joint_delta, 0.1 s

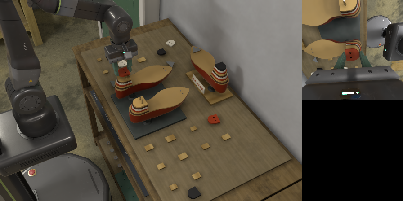R joints -3 14 103 0 62 93, 417 -44 1042, 0 0 -100, -100 0 0, 43. Torso joints 467. Base. Camera 106 -909 1919, 29 59 -76, 90 -44 0

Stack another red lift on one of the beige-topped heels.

R500503501500496499489 B500500500
